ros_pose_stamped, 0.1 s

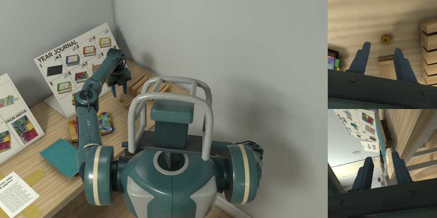R 294 166 64, 0 99 -17, 6 -17 -98, 34. L 639 222 57, -1 0 -100, 45 -89 0, 42. Base. Camera -556 30 1071, 73 -1 -68, -1 -100 0
right_pose: {position: {x: 0.2939, y: 0.1659, z: 0.0641}, orientation: {x: -0.764, y: -0.024, z: -0.017, w: 0.644}}
right_gripper: {position: 0.0335}
left_pose: {position: {x: 0.6394, y: 0.2218, z: 0.0574}, orientation: {x: -0.973, y: -0.230, z: 0.002, w: 0.002}}
left_gripper: {position: 0.0419}
base: {forward: 0.0000, left: 0.0000, turn_left: 0.000}

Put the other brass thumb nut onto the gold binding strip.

right_pose: {position: {x: 0.2937, y: 0.1660, z: 0.0642}, orientation: {x: -0.764, y: -0.025, z: -0.017, w: 0.644}}
left_pose: {position: {x: 0.6424, y: 0.2184, z: 0.0504}, orientation: {x: -0.966, y: -0.260, z: 0.001, w: 0.001}}
base: {forward: -0.0002, left: -0.0001, turn_left: 0.000}
